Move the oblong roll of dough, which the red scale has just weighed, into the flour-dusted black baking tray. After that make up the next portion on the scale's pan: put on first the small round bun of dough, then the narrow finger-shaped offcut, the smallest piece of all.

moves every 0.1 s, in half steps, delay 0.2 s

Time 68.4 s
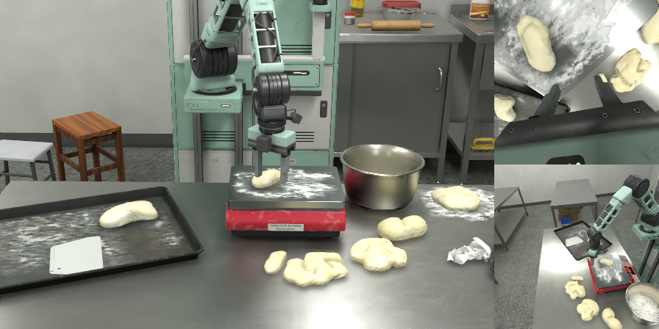C522 R514671641500600500583500444062e501554702

R506568415498484500500
R506566424498486498500
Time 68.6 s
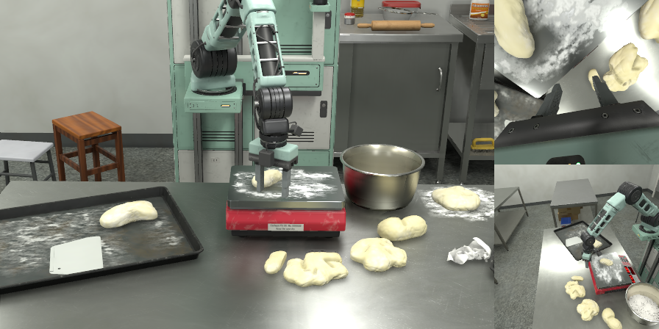C522 R514676630500600500586500449059e501562694

R503560438498490498500
R503552453500494500500
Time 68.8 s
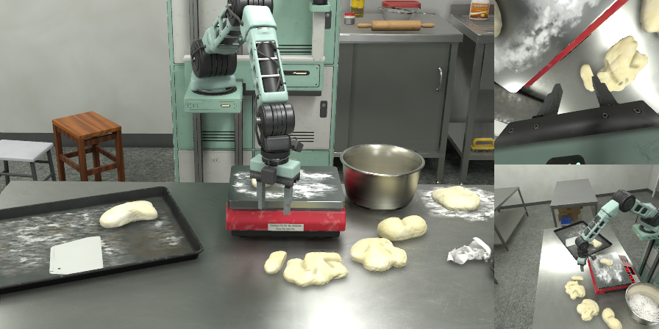C522 R515685619499600500590501456057e501576684

R505538471500496500500
R503526483
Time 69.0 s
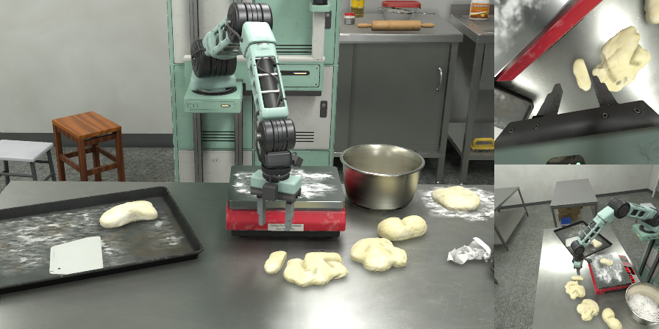C522 R515691613500600500591500459057e501584680

R501510494
hold
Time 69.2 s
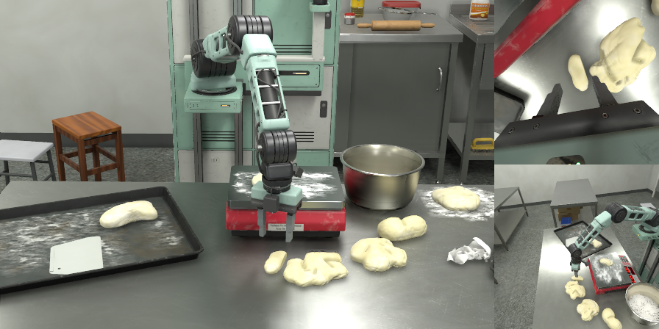C522 R515695611500600501592501460057e501587679

hold
R500498502498500500500
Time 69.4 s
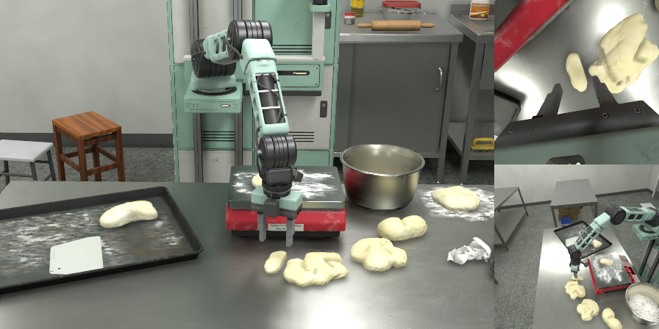C522 R515696610500600501592500460057e501589678

hold
R498504500500498500492
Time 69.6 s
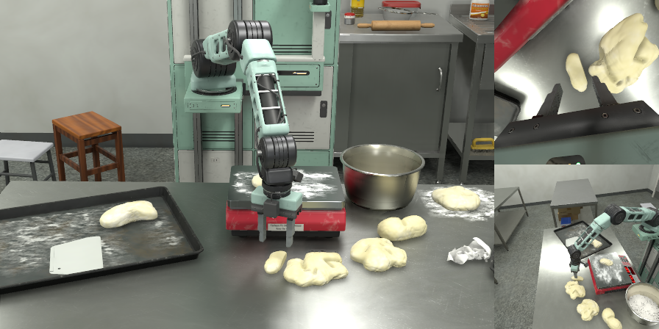C522 R515696610500600500592500460057e501589678

R494518501500496500500
R492534501500494500500
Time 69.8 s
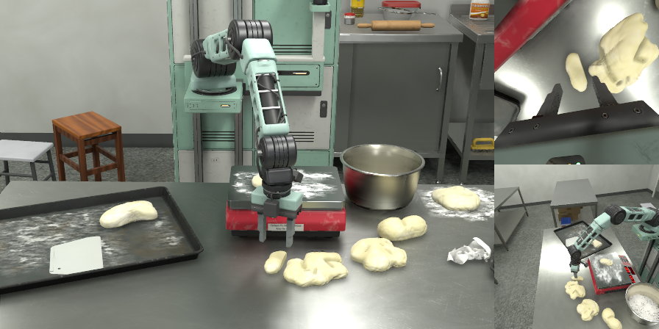C522 R515696610500600500592500460057e501589678

R496544503500492500500
R498546500498494500500
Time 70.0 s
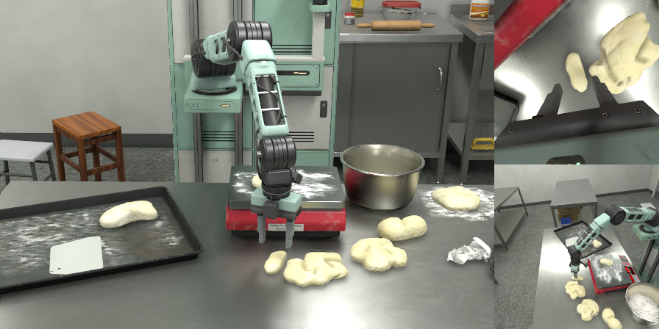C522 R515698609500600500592500461057e500590678

R498542500498496500500
R498532502
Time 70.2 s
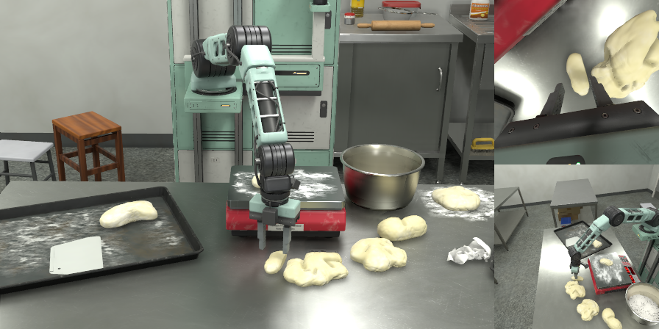C522 R514702610500600500593500464049e500593677

R500524502
R500512502
